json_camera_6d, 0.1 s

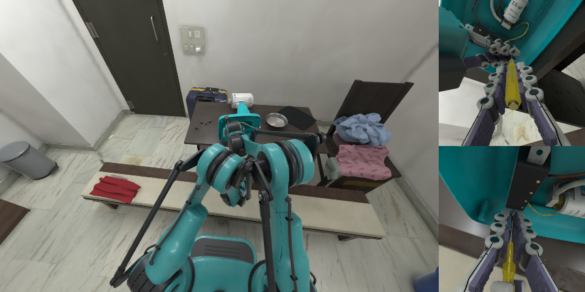R 56 -66 979, -4 5 100, 100 -5 4, 6. L 73 -6 917, -19 -62 76, 69 47 56, 14. Camera 766, 0 -64 -77
{"right": {"position": [0.056, -0.066, 0.979], "rotation": [-0.055, -0.998, 0.043, 0.998, -0.053, 0.038], "gripper": 0.006}, "left": {"position": [0.073, -0.006, 0.917], "rotation": [0.702, -0.631, -0.331, 0.685, 0.471, 0.555], "gripper": 0.014}}

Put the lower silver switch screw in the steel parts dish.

{"right": {"position": [0.056, -0.066, 0.979], "rotation": [-0.054, -0.998, 0.043, 0.998, -0.053, 0.036], "gripper": 0.000}, "left": {"position": [0.073, -0.006, 0.918], "rotation": [0.699, -0.633, -0.333, 0.688, 0.469, 0.553], "gripper": 0.000}}
